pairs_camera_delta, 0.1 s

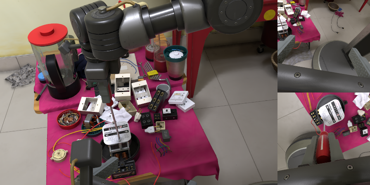R -81 5 797, 9 75 66, 8 -67 74, 20. L 14 120 438, 43 -17 89, 90 18 -40, 110. Camera 808, -9 -75 -66

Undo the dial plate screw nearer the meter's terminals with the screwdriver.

R: position x=+1 y=+1 z=+1 rotation rx=-0.1 ry=-0.1 rz=+0.1 grip=-20 | L: position x=+0 y=+0 z=+0
